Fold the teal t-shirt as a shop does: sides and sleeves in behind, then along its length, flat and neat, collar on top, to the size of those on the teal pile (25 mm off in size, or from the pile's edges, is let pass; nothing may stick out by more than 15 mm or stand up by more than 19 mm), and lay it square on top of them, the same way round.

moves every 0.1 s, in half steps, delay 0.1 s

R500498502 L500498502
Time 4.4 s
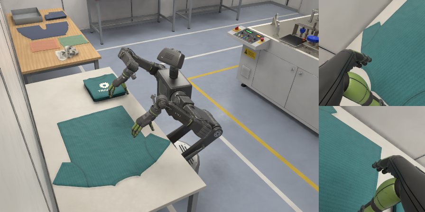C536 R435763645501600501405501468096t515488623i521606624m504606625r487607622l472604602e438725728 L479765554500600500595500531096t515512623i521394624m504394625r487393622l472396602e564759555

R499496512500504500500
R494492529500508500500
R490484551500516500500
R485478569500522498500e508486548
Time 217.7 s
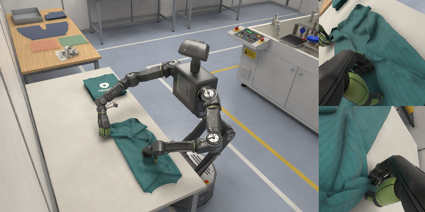C536 R413814601482598491546500411015t515532625i521562625m504560625r487560622l472563609e454753682 L494815547499600501546501411050t515486624i521421625m504421625r487420621l473418609e575755522

Rt500506500i500495500m500495500r500495500l500495500
Rt500506499i500495500m500495500r500495500l500495500
Rt500506499i500495500m500495500r500495500l500495500 Lm500499501
Rt500507500i500494500m500494500r500495500l500495500
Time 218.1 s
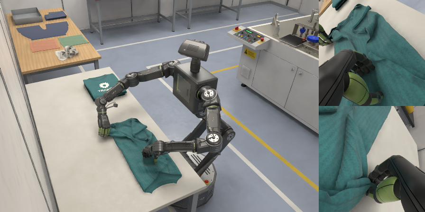C536 R413814601482598491546500411003t515538625i521557626m504554626r487554622l472557609e454753682 L494815547499600500546501411050t515486624i521421625m504421625r487420621l473418609e575755522

Ri500493499m500494499r500494500l501495500 Li500500501m501500501
Rt500503499i500492498l501495500
Rt500510497i499493498
Rt501519493i499490496m501493496 Lm500499500
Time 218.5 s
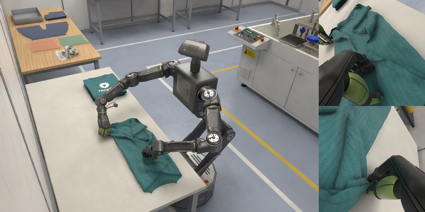C536 R413814601482598491546500411000t515537626i522554627m503551627r487547622l472550609e454753682 L494815547499600500546501411050t515486624i521421626m504421626r487420621l473418609e575755522

Rt502527490i498486495m501492496
Rt503528489i499485494m502491496
hold
R500500504 Li500499499
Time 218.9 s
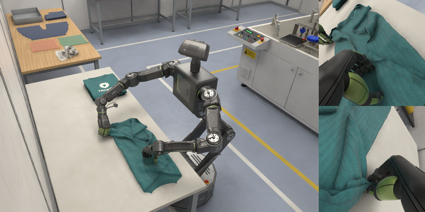C536 R413814601482598491546500411000t515540626i521554627m503550626r487547622l473549609e454753682 L494815547499600500546501411050t515486624i521421626m504421625r487420621l473418609e575755522

hold
R500500504
hold
hold
R496492506498498500500 Lt499500500
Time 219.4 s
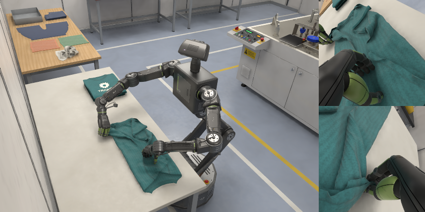C536 R413815601482598491546500411000t517540626i524554627m505550627r487547622l473549609e454753683 L494815547499600500546501411050t515486624i521420625m504421625r487420621l473418609e575755522

R493484513
R491474519496498502500
R490468523494496504500 Li500500501m499499500
R488466527494494504500
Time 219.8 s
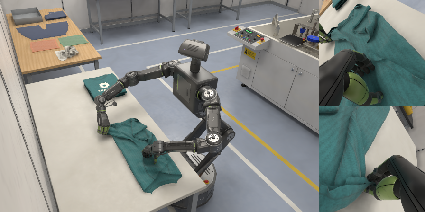C536 R412812604482598489548499412000t517540626i524554627m505550627r487547622l473549609e454752685 L494815547499600500546501411050t515486624i521420625m504421625r487420621l473418609e575755522

R490468529496494504500 Lt500501500
R494468531496494502500
R494470533496492502500
R495472535494490502500 Lm500499500
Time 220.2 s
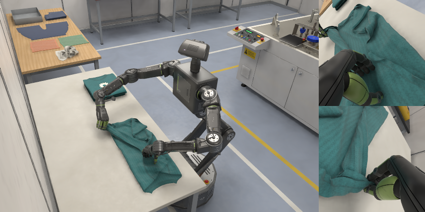C536 R409805609479597485551497414000t517540626i524554627m505550627r487547622l473549609e453750692 L494815547499600500546501411050t515486624i521421626m503420625r487420621l473418609e576755522

R495472537494490502500 Li500499500
R497472536496490502500 Lt501500500
R499474536496490502500 Lm501500501
R501476538494488502500
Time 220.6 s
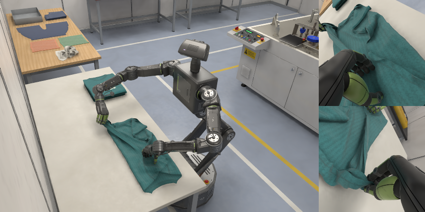C536 R408799616479596480558495418000t517540625i524555627m505550627r487547622l473549609e452748698 L494815547499600500546501411051t515486624i521421626m504420625r487420621l473418609e575755522

R501478540494484502500
R507480542494480504500
R511484541494476506500 L502506500i500500499m500501500
R517486541493474509500i495481493 Lm500502500
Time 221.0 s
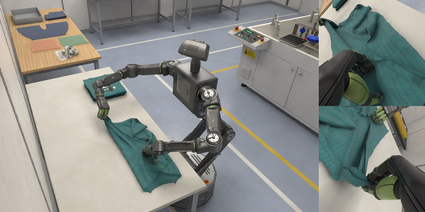C536 R408794624479594473567493426000t518542625i525557628m505550627r487547622l473549609e453747705 L493815547499600501546501411051t515486624i521420626m504419626r487420621l473418609e575755522

R521488539492476507500
R519492533496482504500 Lt500501500i500501500
R514496523498486504500 Lm500503499
R507498512 Lm500504499
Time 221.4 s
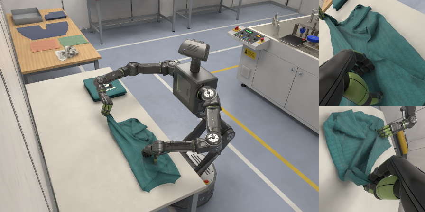C536 R412792631480591464579493439000t518544625i522559628m505550627r487547622l473549609e454748712 L493815547499600501546501411051t515485624i521420625m504419626r487420621l473418609e575755522

Li500502501
Lt501502501m500504500
R500500504
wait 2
R500500494500504500500 Lt501503500
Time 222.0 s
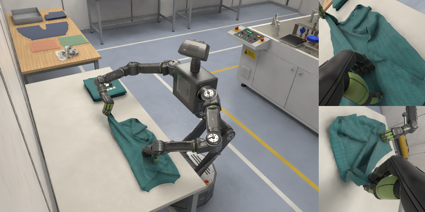C536 R413792632481591463581493442000t518544625i522559628m505550627r487547622l473549609e454748713 L493815547499600501546501411049t515485625i521420626m504421625r487420621l473418609e575755522

R499502484500508498500 Li500502499
R498506472502512496500
R493510466502516496500 Lt501503500
R489512465500518496500 Lt501503500
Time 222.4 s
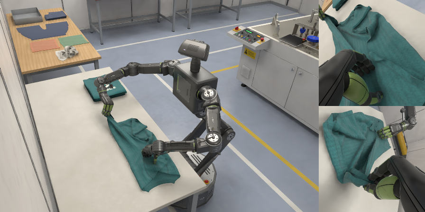C536 R413793629480591464578492437000t518544625i522559628m505550627r487547622l473549609e454749712 L493815547499600501546501411049t515485625i521421625m504422625r487420621l473418609e575755522

R487512463500520494500 Lm500501500
R483512465500518494500 Lt501503500
R481512467498516496500
R480514469498516496500 Lt501503500
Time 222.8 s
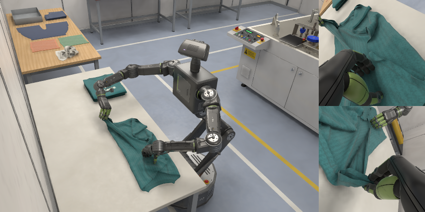C536 R410796621480592467568489427000t518544625i522558628m505550627r487547622l473549609e453750706 L493815547499600500546501411049t515485624i521421625m504422625r487420621l473418609e575755522

R480514473498514496500 Lm500499500
R482510477498512498500
R489506485500508498500 Li501500501
R495502492500504500500 Lt501504500
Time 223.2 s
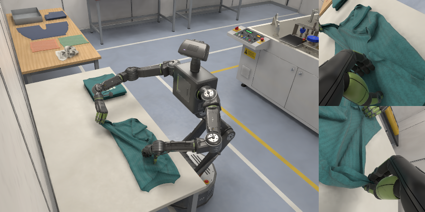C536 R406799615479592468560486421000t518544625i522558628m505550627r487547622l473549609e453751699 L493815547499600501546501411049t515485624i521421625m504422625r487420621l473418609e575755522

hold
R500498502 Lt501504501i500501500
hold
Lm499499501
